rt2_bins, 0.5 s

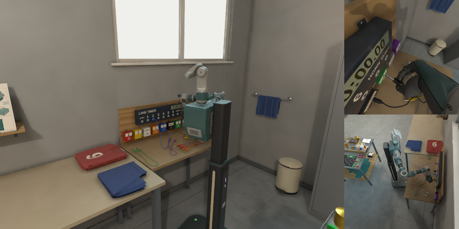R 533 -485 1002, 42 15 -89, -24 -93 -27, 9, tips 15 33 124, 24 57 125, 6 57 125, -10 43 56, -22 42 51. Base. Camera -601 1145 1556, 59 -76 -26, -79 -61 0

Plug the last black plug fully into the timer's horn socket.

0 128 129 126 129 133 131 255 128 128 128 128 128 128 128 128 128 128 128 128 128 128 128 128 128 128
